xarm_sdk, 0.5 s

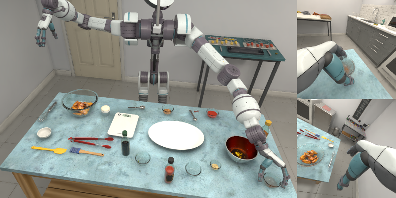R 192 -740 449, 1 0 -100, 94 -34 1, 119, tips 21 -14 152, 30 130 154, 6 130 155. L 988 582 36, 61 -20 -77, -30 -95 0, 88, tips 22 -4 153, 30 -112 155, 6 -113 154. Base. Camera 1627 -103 1060, -79 3 -61, 2 100 3
right.set_servo_cartesian([191.8, -739.9, 448.6, 179.5, -0.3, 70.3])
right.set_gripper_position(850)
right.move_thumb(21.3, -13.6, 151.9)
right.move_index(29.9, 129.6, 153.6)
right.move_middle(5.8, 130.3, 154.5)
left.set_servo_cartesian([988.0, 582.3, 35.8, 179.7, -39.7, -17.5])
left.set_gripper_position(632)
left.move_thumb(21.7, -3.7, 153.3)
left.move_index(30.0, -112.5, 154.6)
left.move_middle(6.1, -112.7, 154.1)
base.move(0.0, 0.0, 0.0)

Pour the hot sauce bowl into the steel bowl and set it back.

right.set_servo_cartesian([192.0, -739.9, 448.5, 179.5, -0.2, 70.3])
right.move_thumb(21.2, -13.5, 151.9)
right.move_index(30.0, 129.5, 153.6)
right.move_middle(5.7, 130.2, 154.5)
left.set_servo_cartesian([988.1, 582.3, 35.7, 179.7, -39.7, -17.5])
left.set_gripper_position(746)
left.move_thumb(21.8, 3.4, 153.2)
left.move_index(30.0, -120.5, 154.6)
left.move_middle(6.1, -120.4, 154.1)
base.move(-0.1, 0.1, 0.0)
